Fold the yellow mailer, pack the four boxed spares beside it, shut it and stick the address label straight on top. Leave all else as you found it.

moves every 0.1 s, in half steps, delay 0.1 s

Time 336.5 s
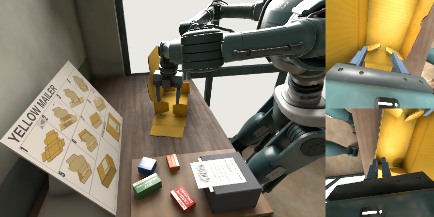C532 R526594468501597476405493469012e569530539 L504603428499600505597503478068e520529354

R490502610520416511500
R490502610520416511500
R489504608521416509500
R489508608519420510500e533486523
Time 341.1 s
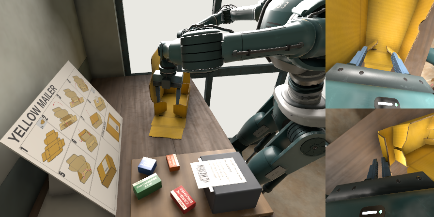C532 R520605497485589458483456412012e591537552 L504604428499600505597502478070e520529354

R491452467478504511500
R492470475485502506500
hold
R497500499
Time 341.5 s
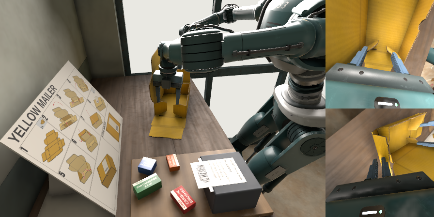C532 R519597491479583448484445418012e594536554 L504604428499600505597502478068e520530354

hold
R497504499498500501540
R497514499494500500500
R495526498488498503500
R494534490484498502500
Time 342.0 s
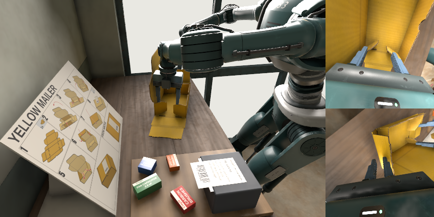C532 R519597491479582446485443419024e595537554 L504604428499600505597502478068e520529354

R491536478480500504500
R492530469482500503500
R492520464490500502500e486514493
R491506461500500500500e475498491
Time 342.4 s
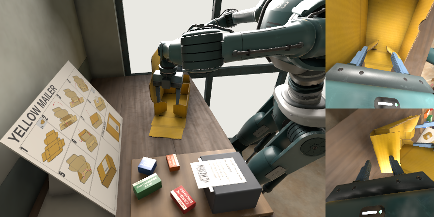C532 R518603487477573436487432428052e595543553 L504604428499600505597502478068e520530354

R491498456509500496500
R490496454516500496500
R491500456520500496500
R492504464526500494500
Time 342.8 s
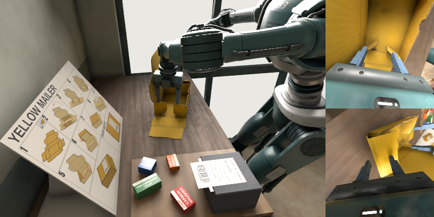C532 R516603479478576439486436425052e589541550 L504604428499600505597502478068e520530354

R493506473533500491500
R495510483538500491500
R496516491540498493500
R499522498540500493500
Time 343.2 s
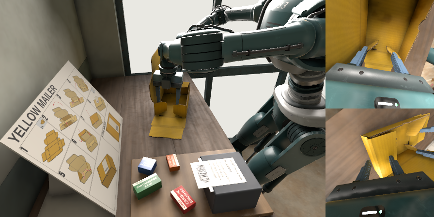C532 R515604473481588457483454413052e578536545 L504604428499600505597502478068e520530354

R499524503539500491500
R500526504538500491500
R500526506536500492500e455484458
R500526511532500494500e464488463
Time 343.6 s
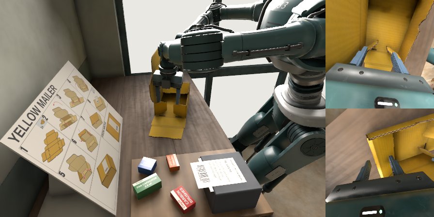C532 R515608473487598484482481403052e567532537 L504604428499600505597502478068e520530354

R500524515526500496500e473494470
R500518511516500498500
hold
hold
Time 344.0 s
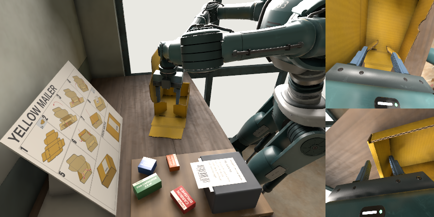C532 R515612475489599502482500402052e562531531 L504604428499600505597502478068e520529354

hold
R498506505499500498460
R499512507499500498460
R499514509500500500460
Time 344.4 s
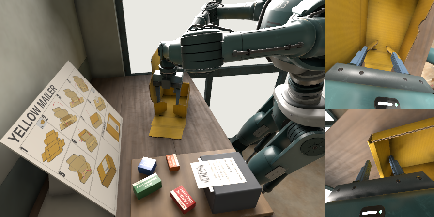C532 R515612475490599502482500402048e561531531 L504604428499600505597502478068e520529354

R499510509500500500460
R502510514504500499465
hold
R503506514
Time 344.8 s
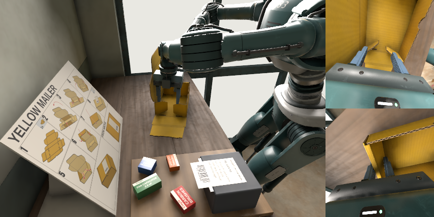C532 R515613475489599500482498402021e562531531 L504603429499600506597502477068e520530355

R502504510
R500502506
R501500502
hold
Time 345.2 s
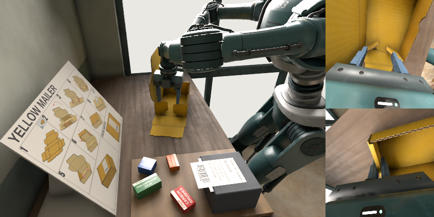C532 R515612477489599502482500402009e562531531 L504603429499600506597502477068e520530354

hold
R500508500
R500516500
R500524500
R500532500
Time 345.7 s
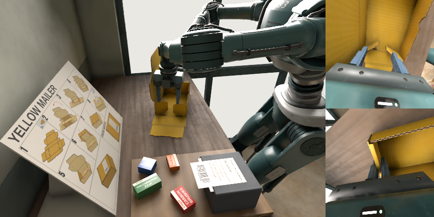C532 R515612477489599503482501402009e562531531 L504603429499600506597502477068e520530354

R500540500
R501546502
R501544502
hold
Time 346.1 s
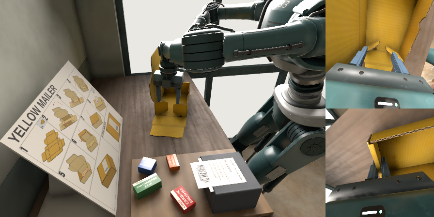C532 R515613477489599503483501401010e562532531 L504603428499600506597502477068e520530354

hold
hold
R501526502499502496515
R501510502
R500478500
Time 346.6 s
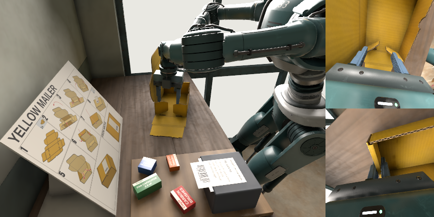C532 R515614477489599503482501402011e562532531 L504604428499600506597502477068e520530354

R497432497
R499420496
R495428493
R494460481
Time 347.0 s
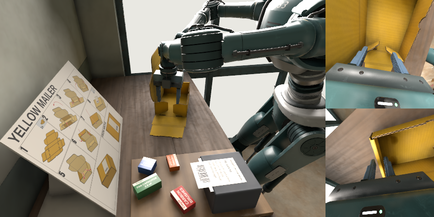C532 R516604477489599502481500402024e563527533 L504604428499600506597502477068e520530354

R493492471
R495518476
R496526491
R497532499
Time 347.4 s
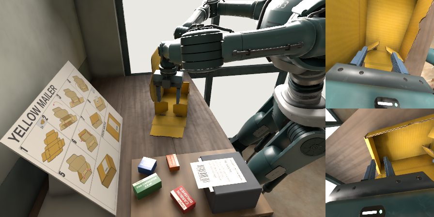C532 R515600472490599502481500402024e561525530 L504603428499600506597502477068e520530354

R496530501
R497530503
hold
R497528503
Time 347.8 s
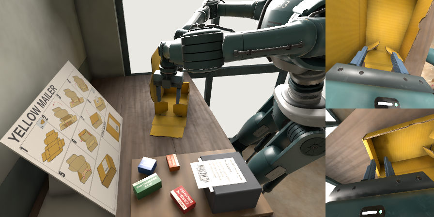C532 R515602472489599503481501402024e560527529 L504603428499600506597502477068e520530354

Re501504502
hold
hold
L508492482498496494460
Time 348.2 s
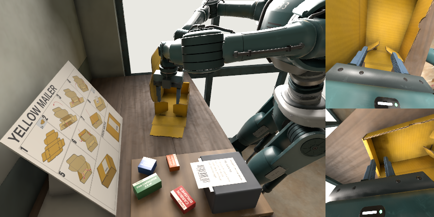C532 R515602472490599503481501402024e560526529 L504604428499600506597502477068e520530354

L516466470499500496460
L517458463499524498460
L514472455498552501460
L510488449496572501460
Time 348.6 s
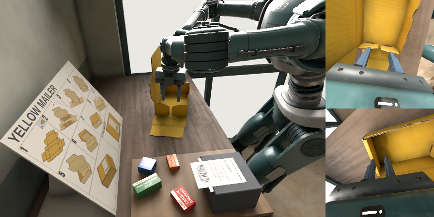C532 R515602472490599503481502402025e560526529 L507598423501600505596501472046e521527349

L504496447496580501463
L499498449496584501500e516488459
L491498452496584501500
L483498453497584503500
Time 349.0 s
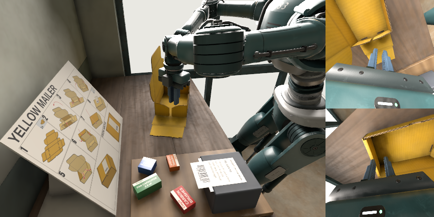C532 R515602472490599503481502402024e560525529 L509596412501600503567501426010e524525339

L477500453496584501500
L470500452496582501500
L465504451498576501500
L469520445498560501500
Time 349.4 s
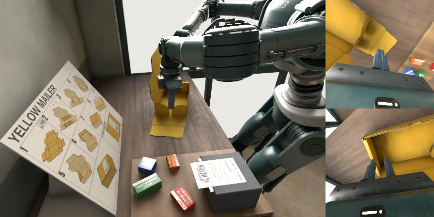C532 R515602472490599503481502402024e560525529 L505595402500600501514501401000e528524332

L474540439498540501500
L479560437498520501500
L484570444
L490576465e507520491
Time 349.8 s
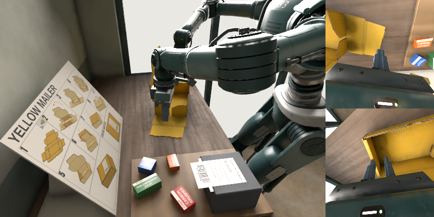C532 R515602472490599503481502402024e560525529 L500602390500600500482500402000e532527325

L495576487
L495562498
L498542501
L498522501
